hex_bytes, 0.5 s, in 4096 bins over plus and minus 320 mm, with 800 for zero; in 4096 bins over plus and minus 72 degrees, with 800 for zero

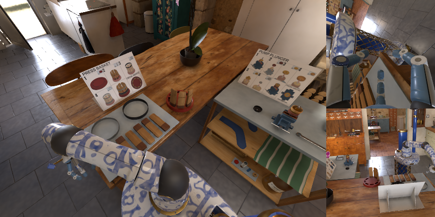R -376 716 205, 59 54 -60, -38 84 38, 63, tips 0 -39 146, 34 20 147, -34 20 147. Base. Camera 1586, 0 76 65, 100 0 0

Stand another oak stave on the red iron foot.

8008008008008008008D9800800800800800800800800800800678800
